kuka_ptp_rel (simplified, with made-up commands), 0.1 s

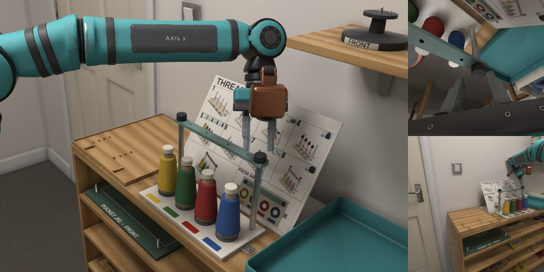R joints 44 13 78 -25 95 103, 507 -559 237, -37 -23 -90, 54 -84 -1, 41. Camera -222 -841 648, 77 44 -46, 52 -86 4

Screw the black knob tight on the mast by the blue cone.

PTP_REL {A1 -0.12, A2 -2.32, A3 2.25, A4 -0.17, A5 -1.24, A6 -3.81}
GRIP(80.8)
